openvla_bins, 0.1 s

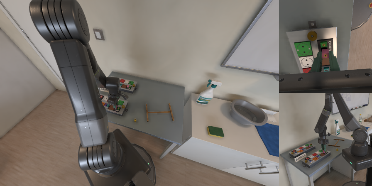R -181 96 781, -11 68 72, -30 67 -68, 16. Base. Head -43 50. Camera 737, 0 -64 -76

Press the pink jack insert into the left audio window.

129 128 129 128 128 128 18 128 128 128 128 128
